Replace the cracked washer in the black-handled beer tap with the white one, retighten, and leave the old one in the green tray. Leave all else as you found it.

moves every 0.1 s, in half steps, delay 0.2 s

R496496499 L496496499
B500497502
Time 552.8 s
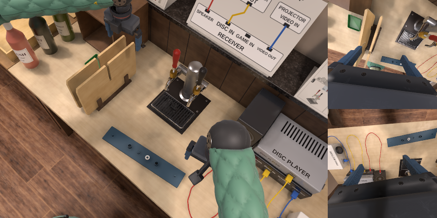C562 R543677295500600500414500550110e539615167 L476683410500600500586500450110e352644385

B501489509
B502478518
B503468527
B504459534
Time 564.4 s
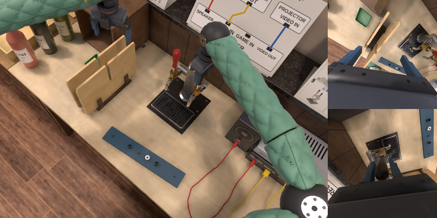C562 R547696383500600500417500445037e589641262 L465683415500600500596500474110e352643358

R496496499500618500500e481484518
R499496498500616500500
R499498498500616500500
R497496497500618500500
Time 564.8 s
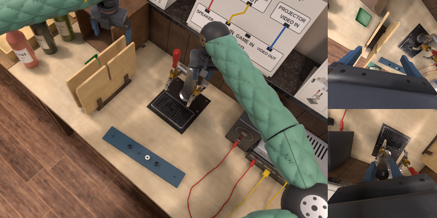C562 R547695383500600500403500525037e586635261 L465683415500600500596500474110e352643358

R496496499500620500500e475478517
R496494499500620500500
R499496498500618500500
R497494497500620500500e471472518
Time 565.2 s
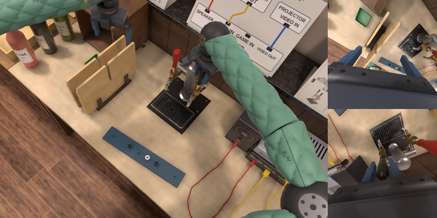C562 R547695383500600500453500588037e582628260 L465683415500600500596500474110e352644358

R497496497500612500500
R498496500500578500500
R498496500500536500500
hold
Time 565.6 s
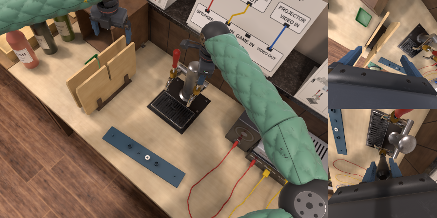C562 R547695383500600500524500597037e579623260 L465683415500600500596500474110e352643358

hold
R497498497500498498463
hold
hold
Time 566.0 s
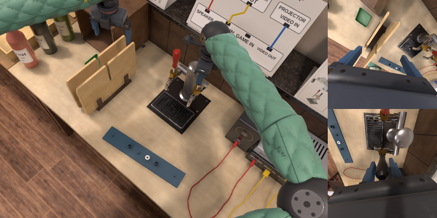C562 R548695383499600500539500592037e577621260 L466683415500600500596500474110e352643358

R497494497500500500500
R497494497500498500500
R497496497500462500500e525552525
R497494497500418500500
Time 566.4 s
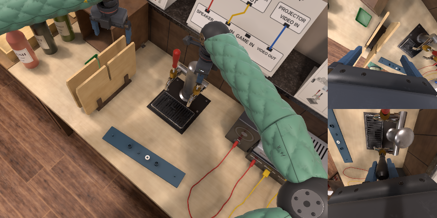C562 R547696383500600500539500592027e577621260 L465683415500600500596500474110e352643358

R497494497500390502500e531566524
R495494497500384500500
R495494497500384500500e509536523
R497496497500388502500
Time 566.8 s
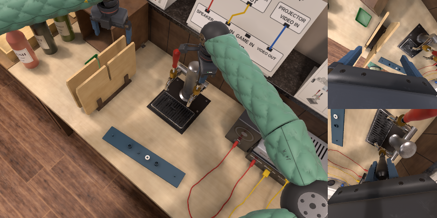C562 R547696383501600500473500596027e584631261 L466683415500600500596500474110e352643358

R497496497500388502500
R497496497500386500500
R497496497500384500500
R497496497500384502500e506538524
